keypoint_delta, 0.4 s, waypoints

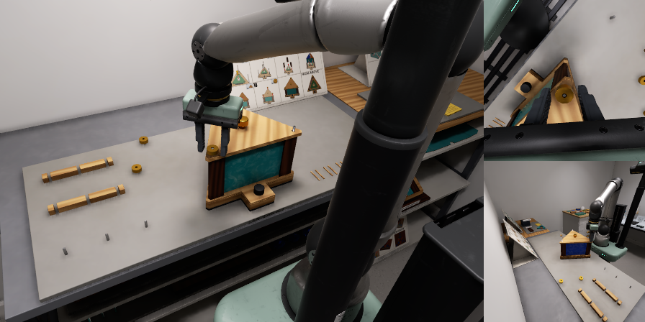R -35 471 619, 0 100 0, -98 0 22, 39. Base. Camera 660, 4 63 77, 100 -6 0

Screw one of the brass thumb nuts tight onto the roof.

R500500500462500518539500480 B500500500
